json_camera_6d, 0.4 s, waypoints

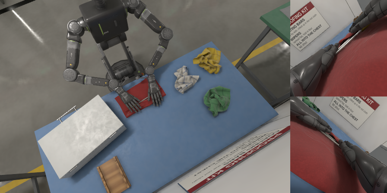R -92 59 1288, 34 60 73, 59 46 -66, 29, tips 55 104 74, 27 143 97, 4 153 102, -18 143 99, -40 123 85. L 65 16 1306, 14 74 65, -19 -63 76, 30, tips 55 -104 74, 27 -144 97, 4 -153 102, -17 -144 98, -40 -123 85. Base. Camera 2019, -6 -38 -92
{"right": {"position": [-0.092, 0.059, 1.288], "rotation": [0.728, -0.656, 0.198, 0.594, 0.461, -0.659], "gripper": 0.029, "thumb": [0.055, 0.104, 0.074], "index": [0.027, 0.143, 0.097], "middle": [0.004, 0.153, 0.102], "ring": [-0.018, 0.143, 0.099], "little": [-0.040, 0.123, 0.085]}, "left": {"position": [0.065, 0.016, 1.306], "rotation": [-0.973, 0.226, -0.052, -0.186, -0.628, 0.756], "gripper": 0.030, "thumb": [0.055, -0.104, 0.074], "index": [0.027, -0.144, 0.097], "middle": [0.004, -0.153, 0.102], "ring": [-0.017, -0.144, 0.098], "little": [-0.040, -0.123, 0.085]}, "base": [0.000, 0.000, 0.000]}

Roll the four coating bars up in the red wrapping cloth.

{"right": {"position": [-0.094, 0.054, 1.290], "rotation": [0.728, -0.656, 0.197, 0.600, 0.472, -0.646], "gripper": 0.029, "thumb": [0.055, 0.104, 0.074], "index": [0.027, 0.144, 0.097], "middle": [0.004, 0.153, 0.103], "ring": [-0.017, 0.143, 0.099], "little": [-0.040, 0.124, 0.084]}, "left": {"position": [0.065, 0.017, 1.310], "rotation": [-0.972, 0.231, -0.041, -0.183, -0.635, 0.750], "gripper": 0.032, "thumb": [0.056, -0.102, 0.077], "index": [0.027, -0.144, 0.097], "middle": [0.004, -0.153, 0.103], "ring": [-0.017, -0.144, 0.098], "little": [-0.040, -0.123, 0.085]}, "base": [0.000, 0.000, 0.000]}
